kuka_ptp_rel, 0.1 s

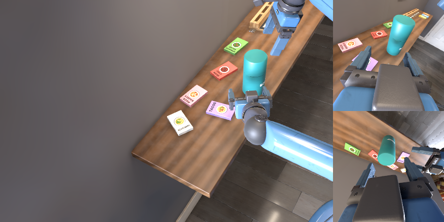R joints -20 20 107 0 -112 152, 539 -44 230, 24 10 -97, -74 67 -12, 86. L joints 4 -6 92 68 -53 -80, 530 86 111, 64 -69 -34, -73 -68 0, 94. Torso joints 830. Base. Camera 107 727 903, 54 -40 -74, -70 -70 -13

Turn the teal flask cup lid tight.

R: PTP_REL {A1 -0.02, A2 -0.12, A3 0.32, A4 -0.01, A5 -0.15, A6 0.02}
L: PTP_REL {A1 0.14, A2 -0.13, A3 0.22, A4 -0.01, A5 -0.15, A6 -0.01}
L: GRIP(94.0)
